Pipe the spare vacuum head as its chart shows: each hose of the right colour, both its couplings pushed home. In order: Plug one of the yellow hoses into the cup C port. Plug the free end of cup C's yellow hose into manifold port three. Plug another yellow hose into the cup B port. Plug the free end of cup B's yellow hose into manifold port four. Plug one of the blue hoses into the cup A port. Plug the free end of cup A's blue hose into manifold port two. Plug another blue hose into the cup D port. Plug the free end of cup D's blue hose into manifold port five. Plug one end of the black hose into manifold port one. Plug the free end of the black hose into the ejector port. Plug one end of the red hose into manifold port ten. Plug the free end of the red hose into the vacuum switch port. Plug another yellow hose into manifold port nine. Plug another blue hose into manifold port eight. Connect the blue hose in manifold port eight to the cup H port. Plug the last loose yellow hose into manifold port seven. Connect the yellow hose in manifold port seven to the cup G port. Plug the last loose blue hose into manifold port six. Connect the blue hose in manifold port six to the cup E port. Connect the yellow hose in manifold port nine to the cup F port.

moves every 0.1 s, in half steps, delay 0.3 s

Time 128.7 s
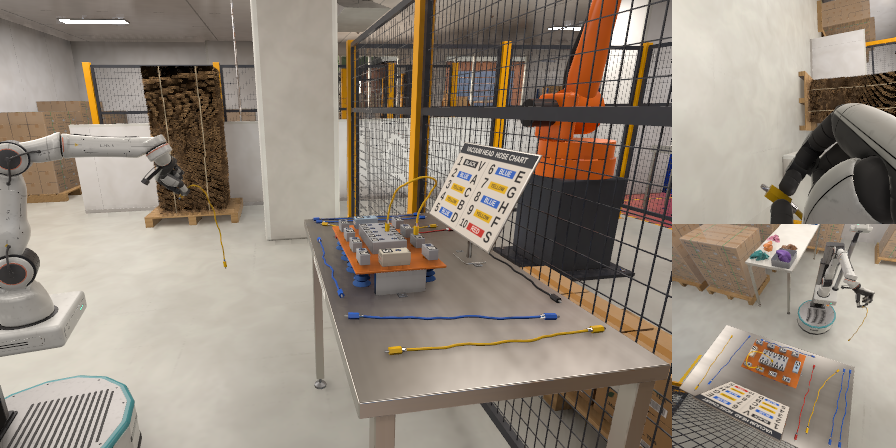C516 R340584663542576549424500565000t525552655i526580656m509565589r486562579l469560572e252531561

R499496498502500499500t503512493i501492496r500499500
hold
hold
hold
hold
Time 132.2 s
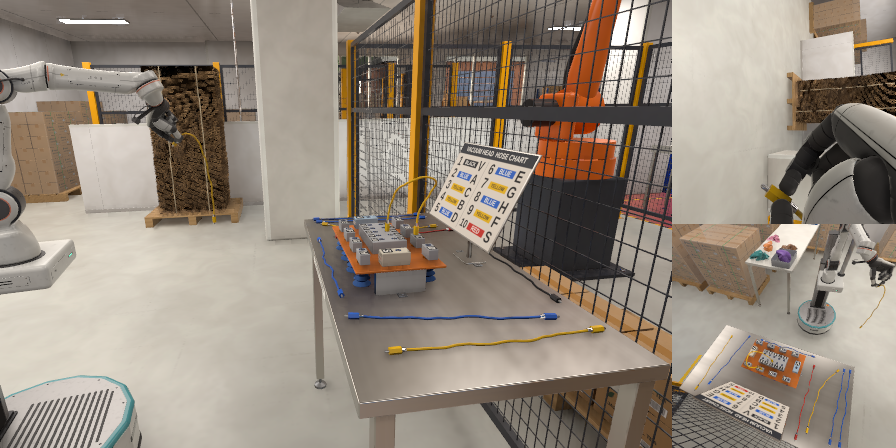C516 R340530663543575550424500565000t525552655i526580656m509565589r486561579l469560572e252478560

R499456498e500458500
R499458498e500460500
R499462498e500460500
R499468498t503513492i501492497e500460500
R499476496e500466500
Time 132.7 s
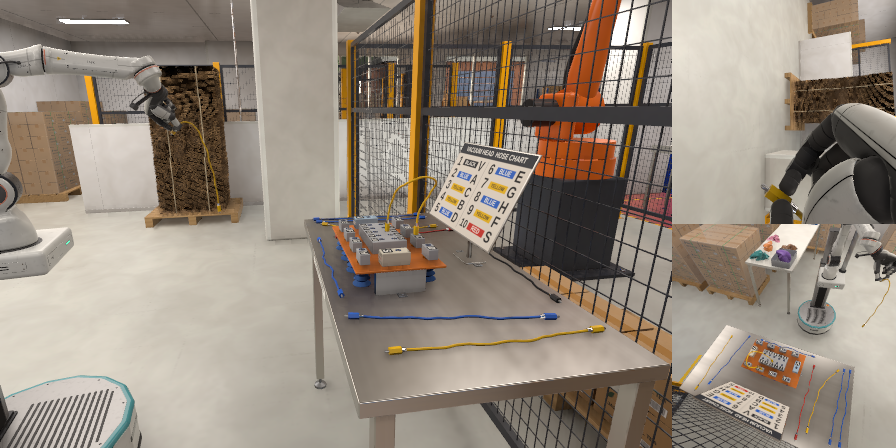C516 R340518663543575550424500565000t525552655i526580656m509565589r486561579l469560572e252467560

R499484496e500480500
R499490498
hold
hold
hold
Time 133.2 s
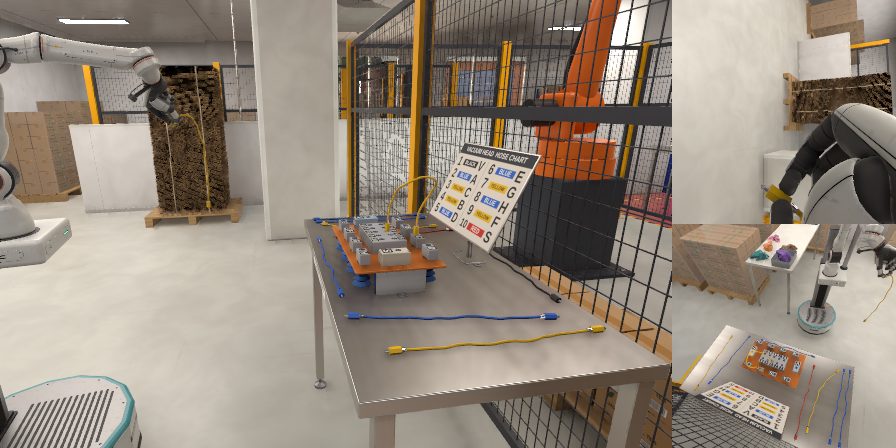C516 R340513663543575550424500565000t525552655i526580657m509565589r486561579l469560572e252460560

hold
hold
hold
hold
hold
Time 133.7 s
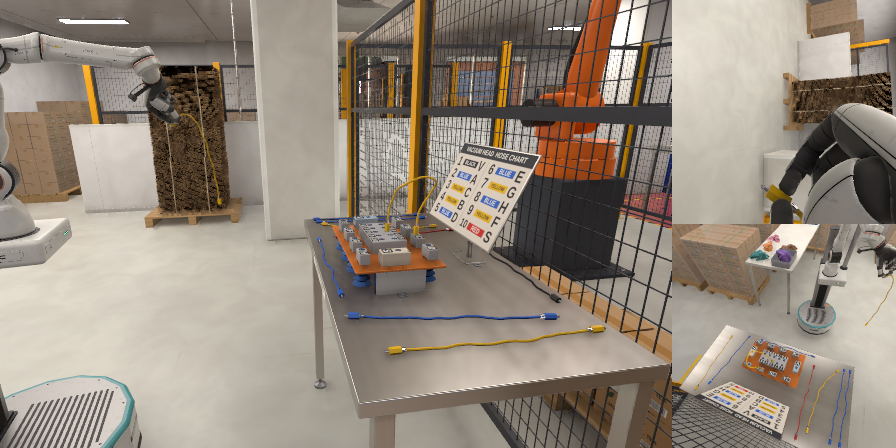C516 R340513663543575550424500565000t525552655i526580657m509565589r486561579l469560572e252460560

hold
hold
B503499500
B508496500
B514492500
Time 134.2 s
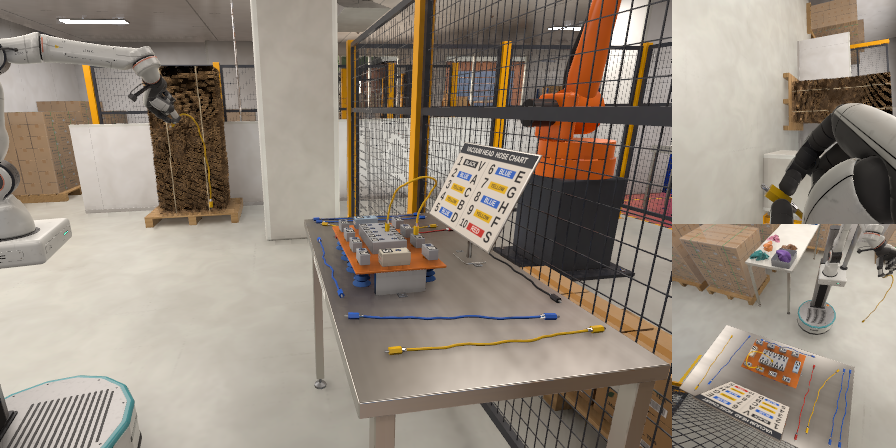C516 R340513663543575550424500565000t525552655i526580657m509565589r486561579l469560572e252460560

B520489500
B526487500
B531484501
B537481501
B541479500
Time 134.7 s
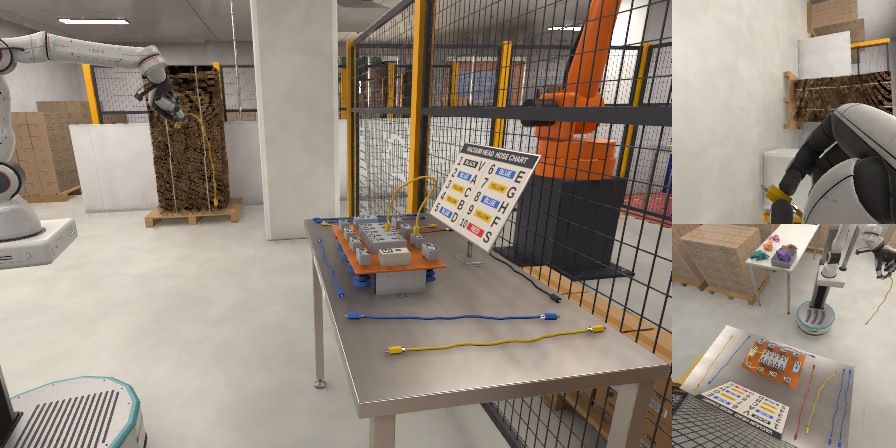C516 R350513661543575550424500565000t525552655i526580657m509565589r486561579l469560572e261460559

B546476500
B551474500
B554472501
B557471501
B559469500
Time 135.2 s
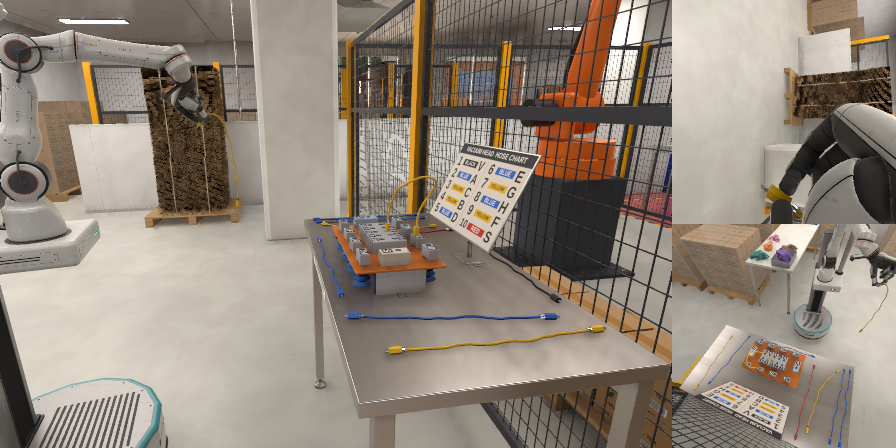C516 R376513658543575550424500565000t525552655i526580657m509565589r486561579l469560572e287460555

R501498498500500500500 B562468500
B563467501
B563467501
Rt504514492i502491496 B565467501
Rt503513493i501492497 B564467500
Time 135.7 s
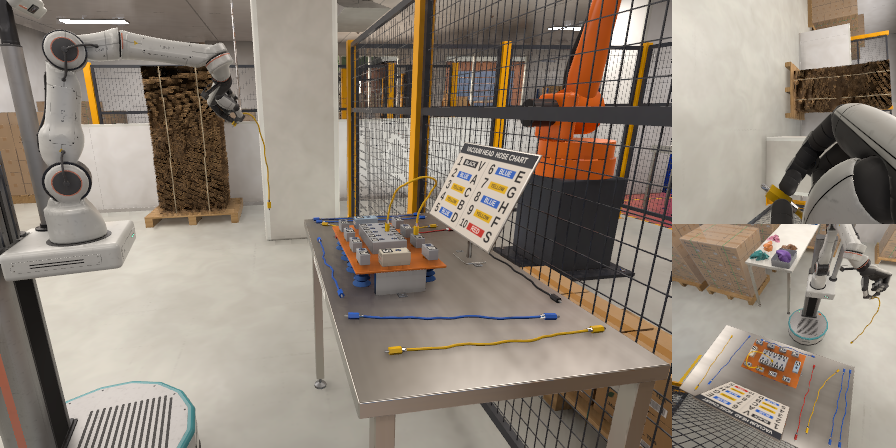C516 R412513652542576550424500565000t525552655i526580657m509565589r486561579l469560572e324460549

B564467500
B561468501
Rt503514492i502491496 B560469501
Rt503512493i502492496 B558470500
B555472500
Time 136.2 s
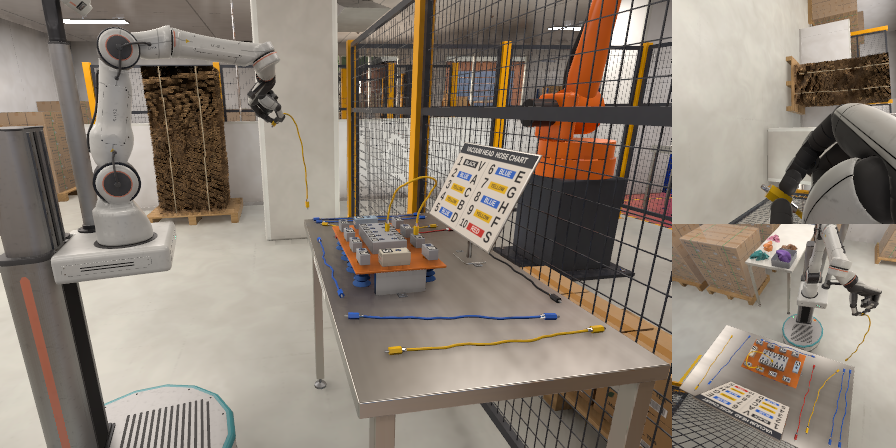C516 R447513647542575550424500565000t526553655i526581657m509565589r486561579l469560572e355460544

Rt502512493 B550474501
B546476501
B542478500
B537481500
B532484500
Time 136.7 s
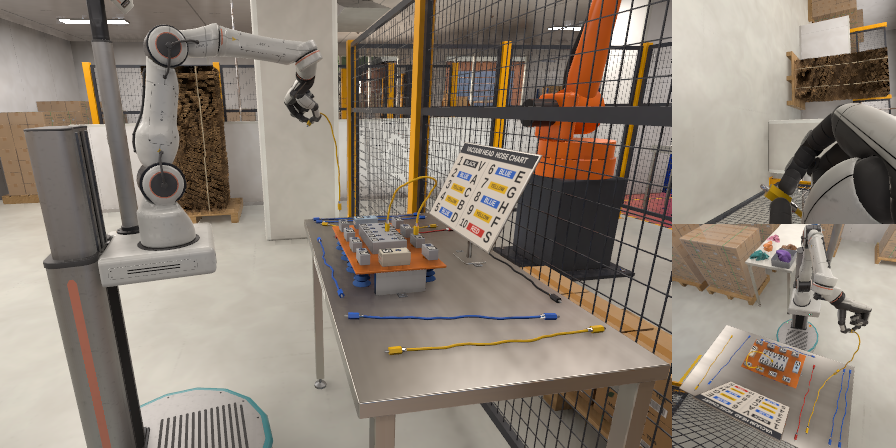C516 R482513642542575550423500564000t527553655i526581657m509565589r486561579l469560572e395460538

B526487500
B521489500
B515492500
B509495500
hold
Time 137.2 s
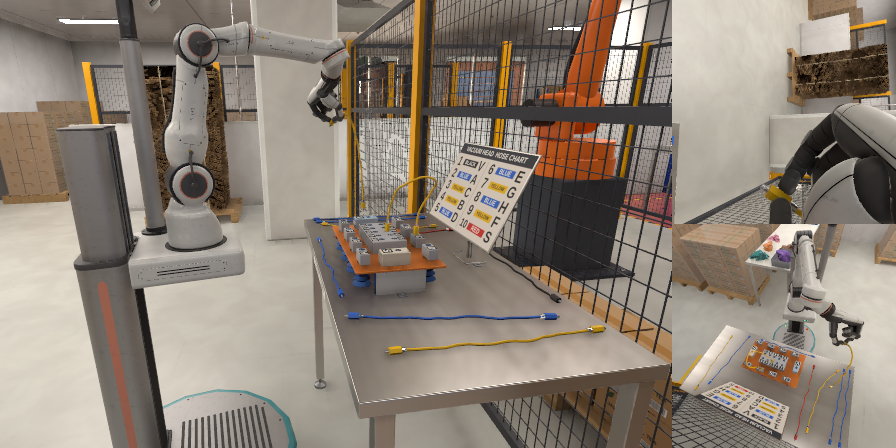C516 R501513639542575550423500564000t527553655i526581657m509565589r486561579l469560572e413460535

hold
hold
hold
hold
hold
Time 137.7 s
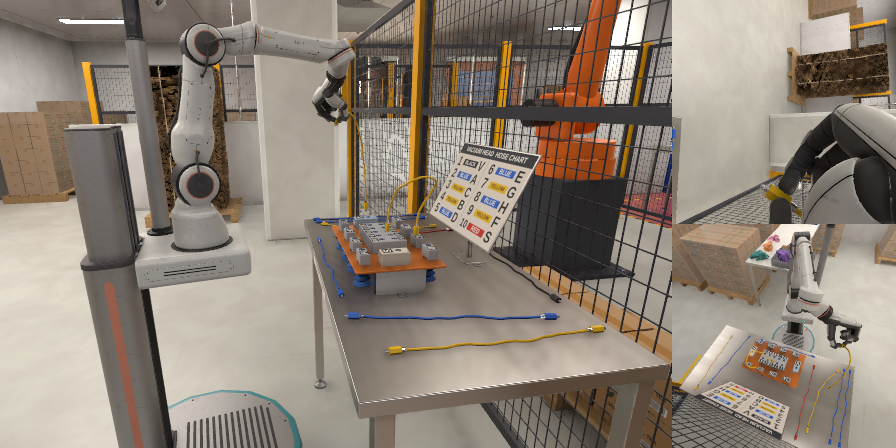C516 R503513638542575550423500564000t527553655i526581657m509565589r486561579l469560572e415460535

hold
hold
hold
hold
hold
